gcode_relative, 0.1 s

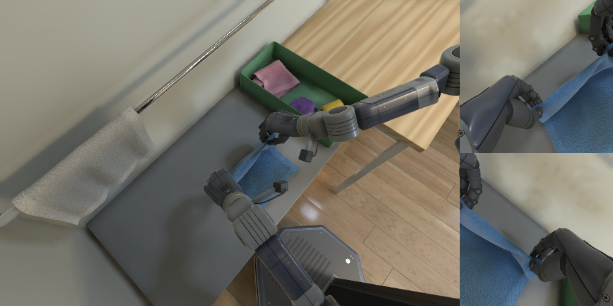R 469 -147 86, 15 13 -98, 97 17 17, 2, tips 17 41 122, 21 59 125, 4 57 125, -13 53 122, -28 55 109. L 466 44 86, 14 -12 -98, -97 17 -16, 2, tips 16 -42 122, 21 -59 125, 4 -59 125, -12 -54 122, -28 -56 109. Camera 315 171 775, 28 -28 -92, -74 -67 -3

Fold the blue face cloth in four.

T1 G91 G1 X-9.7 Y0.0 Z-5.6 A0.0 B-0.7 C0.0 S0.0
T2 G91 G1 X-9.5 Y-0.9 Z-4.3 A0.0 B-1.0 C0.0 S0.0
